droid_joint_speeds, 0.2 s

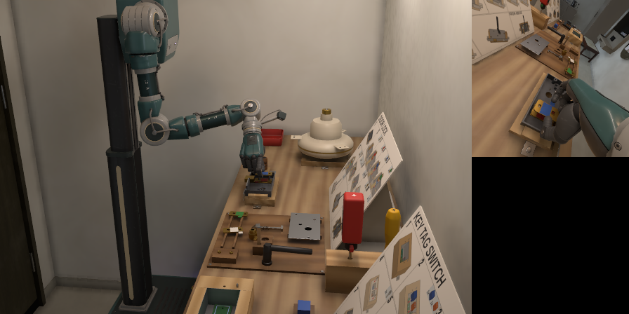R joints 1 4 -16 101 -36 -101 100, 443 -209 43, 17 -3 -99, 1 -100 4, 18, tips 17 24 107, 17 70 108, 6 45 65, -10 43 57, -21 41 52. Torso joints 891. Base. Camera 611 -1783 693, -15 93 -35, 99 15 -2

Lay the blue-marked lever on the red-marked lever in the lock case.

[-0.01, 0.00, 0.00, -0.04, -0.01, 0.03, 0.02, 0.97, 0.000, 0.000, 0.000, 0.000, 0.000, 0.000, 0.000, 0.000, 0.000, 0.000, 0.000, 0.000, 0.000, 0.000, 0.000, 0.000, 0.000, 0.000, 0.00]
